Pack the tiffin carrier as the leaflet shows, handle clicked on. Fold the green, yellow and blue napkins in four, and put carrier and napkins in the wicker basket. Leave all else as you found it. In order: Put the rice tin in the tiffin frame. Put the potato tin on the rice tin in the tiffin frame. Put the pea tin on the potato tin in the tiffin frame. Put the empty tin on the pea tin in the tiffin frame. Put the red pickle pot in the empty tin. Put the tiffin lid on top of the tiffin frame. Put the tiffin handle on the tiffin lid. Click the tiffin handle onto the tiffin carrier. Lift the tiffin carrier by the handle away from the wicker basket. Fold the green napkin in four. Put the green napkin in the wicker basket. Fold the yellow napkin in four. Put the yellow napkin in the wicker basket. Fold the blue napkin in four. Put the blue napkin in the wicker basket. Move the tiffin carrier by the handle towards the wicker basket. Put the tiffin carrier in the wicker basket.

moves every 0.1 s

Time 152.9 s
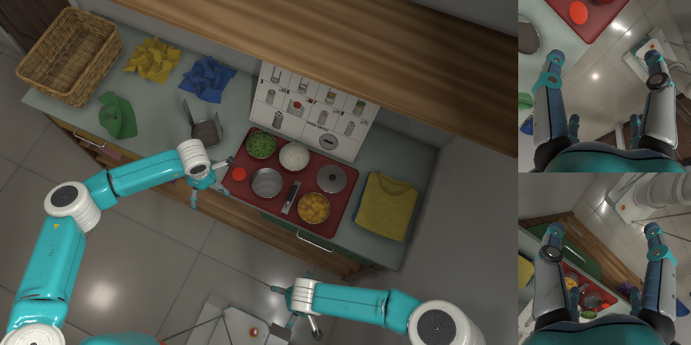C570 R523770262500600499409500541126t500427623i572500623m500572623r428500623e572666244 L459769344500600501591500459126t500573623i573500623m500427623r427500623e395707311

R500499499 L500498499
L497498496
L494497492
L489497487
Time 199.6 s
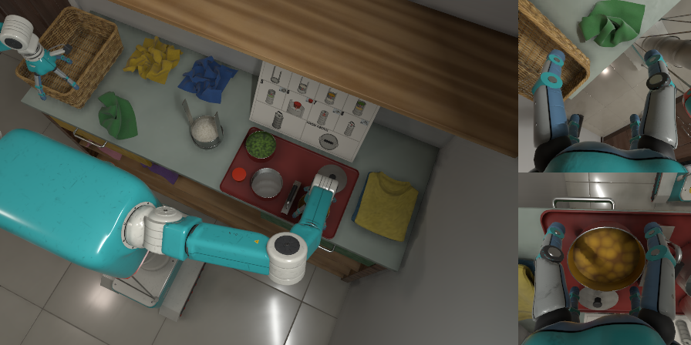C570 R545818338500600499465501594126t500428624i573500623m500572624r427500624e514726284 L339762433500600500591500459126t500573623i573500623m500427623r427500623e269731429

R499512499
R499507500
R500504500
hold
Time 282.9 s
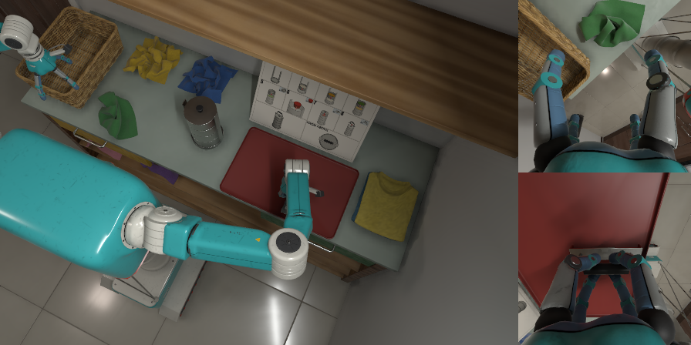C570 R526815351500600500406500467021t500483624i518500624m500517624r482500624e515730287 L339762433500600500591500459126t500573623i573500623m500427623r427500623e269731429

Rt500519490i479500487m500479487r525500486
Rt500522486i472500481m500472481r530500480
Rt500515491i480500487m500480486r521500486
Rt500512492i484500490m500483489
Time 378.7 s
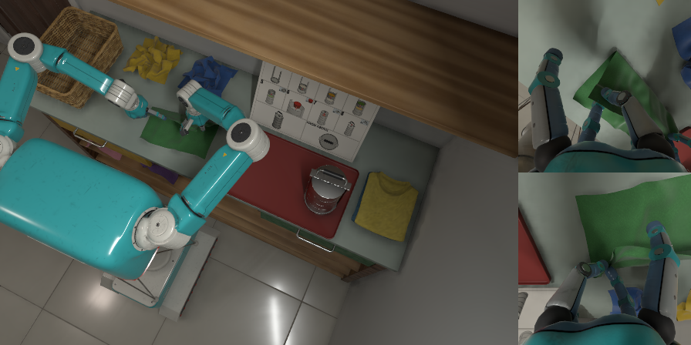C570 R447812413500600499467501595000t500497623i575500622m500510622r424500622e492733362 L396810426507597523528476593000t500502623i575500622m500496627r425500622e327742442

R497507488500495500500 L496509485504498499500
R497507488500496500500 L496509485504499499500
R497507488500496500500 L495509485503500499500
R496507489500496500500 L495509486503500499500
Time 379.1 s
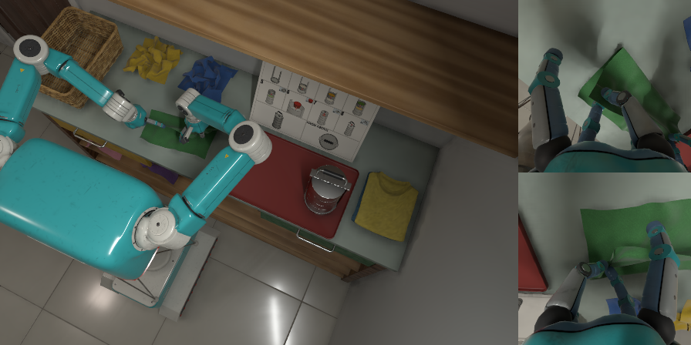C570 R446816408500600499461501592000t500497623i575500622m500510622r424500622e493735361 L394814420508596528526471592000t500502623i575500622m500495627r425500622e330744441

R497507489500496500500 L496510486
R497506490500496500500 L497509487502500500500
R497505491500497500500 L497507489503500500500
R498504492500497500500 L497506491
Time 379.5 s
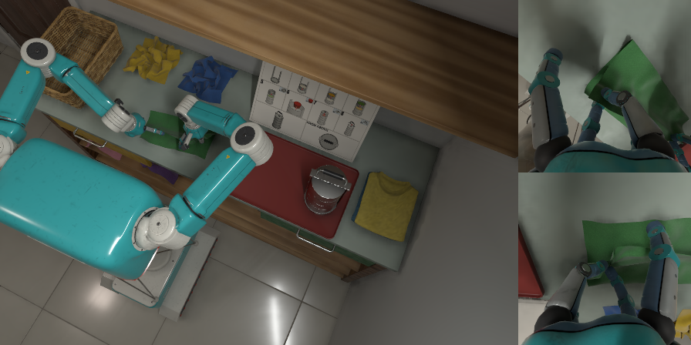C570 R445819404500600499457501590000t500497623i575500622m500510622r424500622e494736361 L393819416509594532526467591000t500502623i575500622m500495627r425500622e333747441

R498504494500498500500 L498505492501500499500
R499503495500498500500 L498503494501500499500
R499501496 L498502495501500500500e504499499
hold
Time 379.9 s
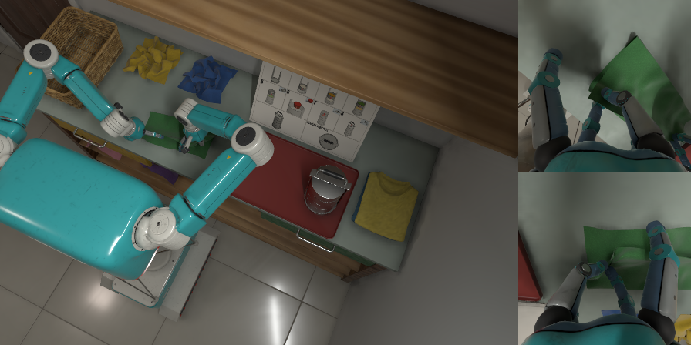C570 R445821403500600499454501589000t500497623i575500622m500510622r424500622e495737361 L392820414509594533526466591000t500502623i575500622m500496627r425500622e334748441

hold
hold
hold
R499500498 L500500499
R499502497 L500502498
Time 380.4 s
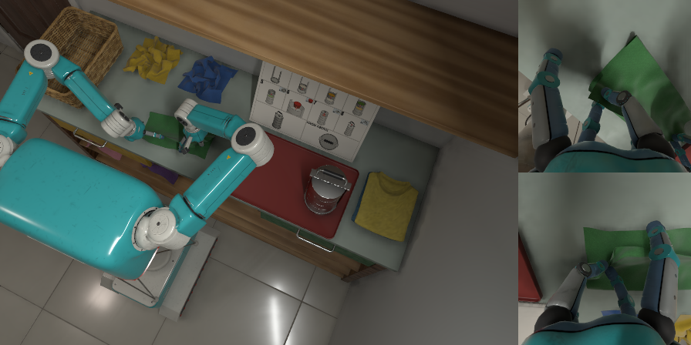C570 R444821402500600499454501589000t500497623i575500622m500510622r424500622e495737361 L392821413509594533526466591000t500502623i575500622m500496627r425500622e335748440

R499504496 L499504497
R499505495e500499500 L498505497
R499506494 L498505497
R499506494 L498506496
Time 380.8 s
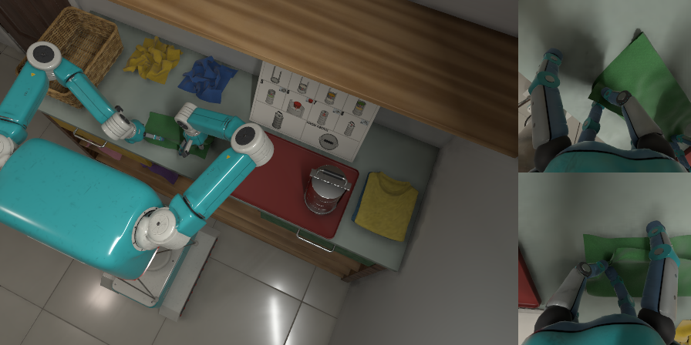C570 R444824400500600499454501589000t500497623i575500622m500510622r424500622e495737361 L392824412509594533526466591000t500502623i575500622m500496627r425500622e336750440

R499505495 L499505497
R499504496 L499504498
R499503496 L499502498
R500502497 L499501498
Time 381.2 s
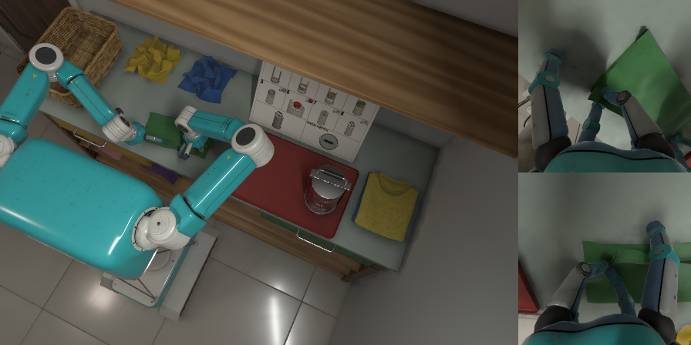C570 R444826399500600499454501589000t500497623i575500622m500510622r424500622e495739361 L392826412509594533526466591000t500502623i575500622m500496627r425500622e336752440

L499500498
R500499499
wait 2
Rt500522482i502500499m500468474r499500499 Lt500476481i502500499m500542465r498500499
Rt500505493i510500495m500485489r490500495 Lt500493492i510500495m500522483r490500495
Rt500484499i516500491m500508499r485500491 Lt500515499i513500493m500497494r487500493
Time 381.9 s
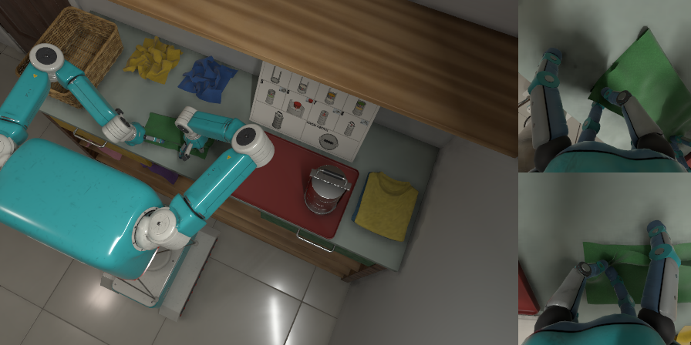C570 R444827399500600499455501589000t500497622i577500621m500510622r423500621e495739361 L391826412509594533526466591000t500503623i577500621m500496627r423500621e336752440

Rt500477501i515500491m500517501r482500488 Lt500522500i516500490m500480496r484500490
Rt500475502i511500492m500521503r489500492 Lt500523501i513500491m500477495r487500491
Rt500486501i508500493m500515502r492500494 Lt500514501i510500493m500478499r490500493
Rt500495500i506500495m500506501 Lt500504500m500490500
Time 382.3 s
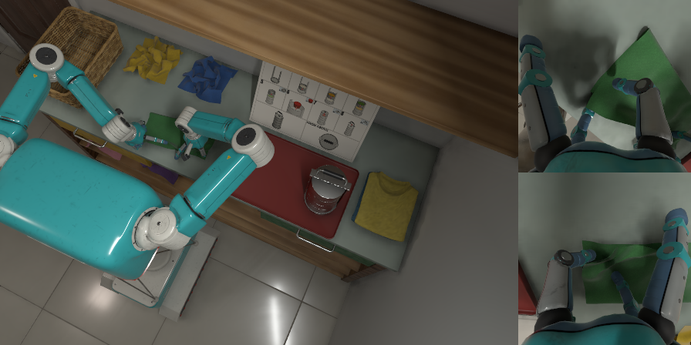C570 R444827399500600499455501589039t500473623i592500611m500526623r406500610e495739361 L391826412509594533526466591034t500525623i594500610m500478622r406500611e336752440

Rt500501500 Lt500499500m500498501
Ri502500499 Lt500498500
Lt500498500i501500499m500501501r499500499
hold
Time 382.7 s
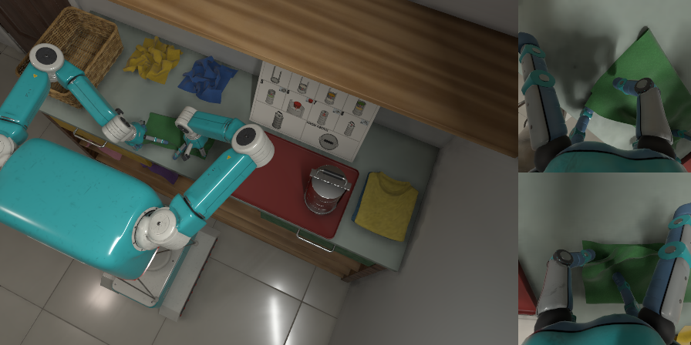C570 R444827399500600499455501589040t500473623i597500608m500527623r404500609e495739361 L391826412509594533526466591035t500524623i595500610m500476623r405500609e336752440

hold
hold
R500498499 L499499496
R500497499 L498498493
R500495499 L496496489
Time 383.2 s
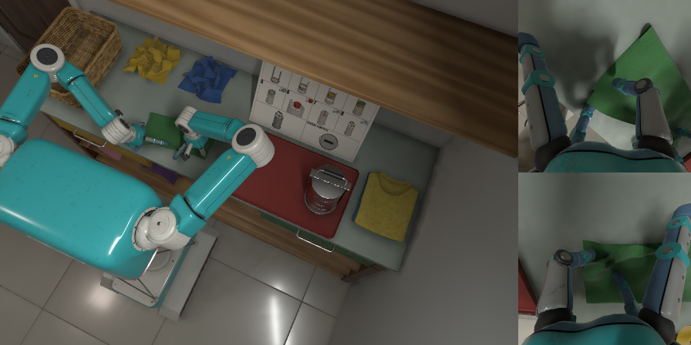C570 R444826399500600499455501589040t500474623i596500609m500527623r404500609e495739361 L391826410509594533526466591034t500524623i595500609m500476623r405500609e337752440

R499494500 L495493488
R499494500 L494487490
R500493499 L494481492
R500492499 L494478495
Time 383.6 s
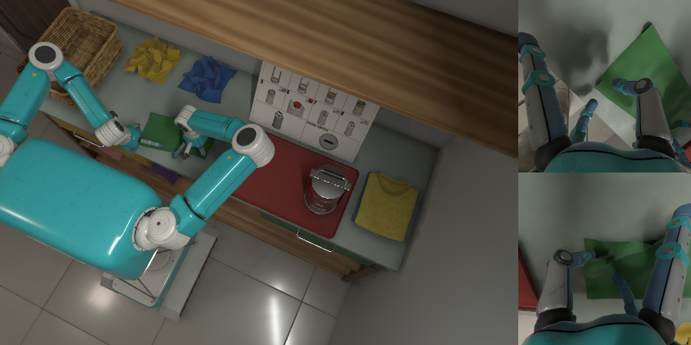C570 R444824399500600499454501589040t500474623i596500609m500527623r404500609e495738360 L388820406509594533526466590034t500524623i595500609m500476623r405500609e337750440

R500492499 L493479497500501500500e494484501
R500493499 L492483500499503501500e489484503
R500493499 L492486503498505502500
R500493499 L492490505497507502500
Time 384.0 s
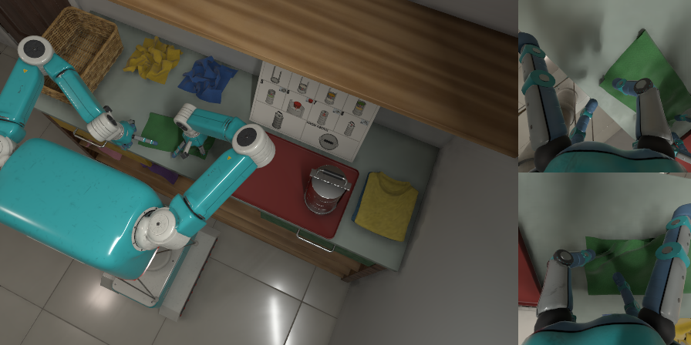C570 R444821399500600499454501589040t500474623i596500609m500527623r404500609e496736359 L385813406509595530531468590034t500524623i595500609m500476623r405500609e333744441

R501492500 L493493506496509502500
R501492499 L492495506496509503500
R501493499 L492494507496508503500
R501493499 L492494507496508502500
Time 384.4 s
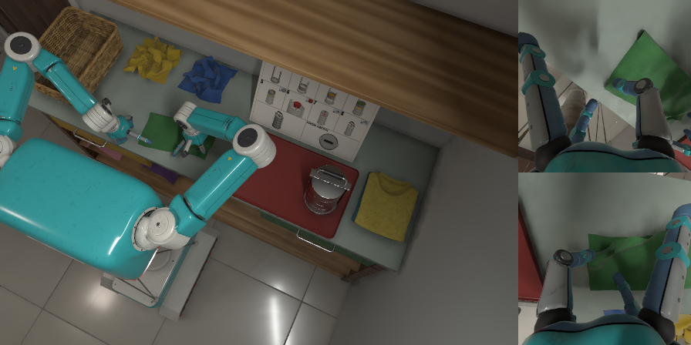C570 R445819399500600499454501589040t500474623i596500609m500527623r404500609e496734358 L382811410509597523544475586034t500524623i595500609m500476623r405500609e325741442

R501493499 L492494507496509502500
R501492499 L492494506497509503500
R502492499 L492494506497508503500
R502493499 L492494506496508502500
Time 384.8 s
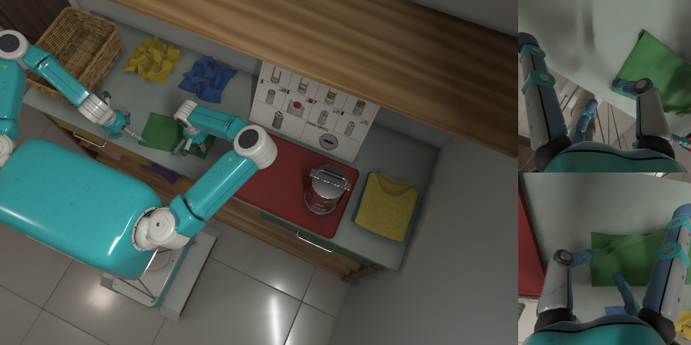C570 R446816398500600499454501589040t500474623i596500609m500527623r404500609e497733357 L379809412508598517556481581034t500524623i595500609m500476623r405500609e317739442

R502493499 L492495507496509502500
R502493499 L492495507496509502500
R502493499 L492494506496508503500
R502493499 L492494506497508503500
